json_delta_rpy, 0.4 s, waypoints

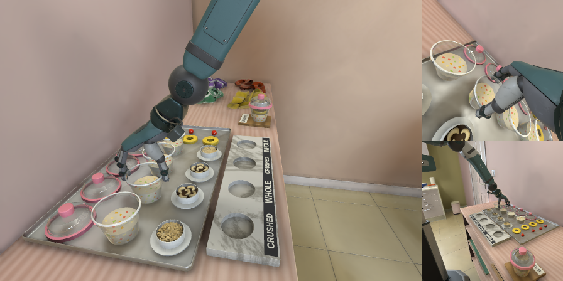R 325 622 68, 0 0 -100, 41 91 0, 82, tips 15 -1 125, 21 96 126, 4 96 125. Base. Camera -125 596 375, 85 -25 -46, -30 -95 -2

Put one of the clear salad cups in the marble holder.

{"arm": {"position": {"x": 0.0, "y": 0.5, "z": 39.5}, "rotation": {"roll": 0.1, "pitch": -0.1, "yaw": 0.0}, "grip": 0.70, "thumb": {"thumb_x": 0.3, "thumb_y": 8.1, "thumb_z": 0.9}, "index": {"index_x": -0.7, "index_y": -7.2, "index_z": 1.0}, "middle": {"middle_x": 0.1, "middle_y": -2.3, "middle_z": 0.0}}}
